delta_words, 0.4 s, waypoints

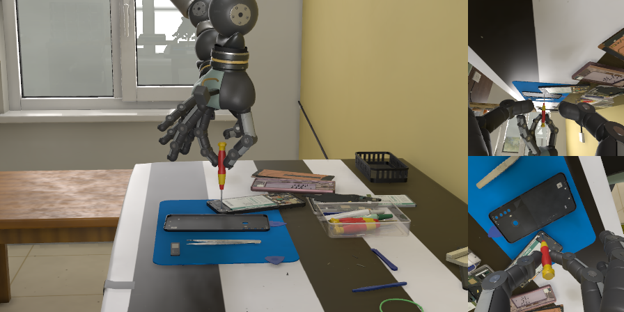R -19 253 1092, -8 100 6, -92 -9 37, 5, tips 0 -13 144, 23 78 145, 0 10 146, -23 78 145. L -35 266 1324, 4 70 -71, 100 0 6, 29, tips 0 25 129, 23 -102 129, 0 -22 131, -23 -103 129. Base. Camera 1051, 0 22 97, 100 0 0

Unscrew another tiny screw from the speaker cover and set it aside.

R right 1 down 3 away 2 ccw 54 close 5t500518491i500500499m500470482r500500500 L right 0 tipaway 0 open 1t500501500i500500500m500500500r500501501 B500499500
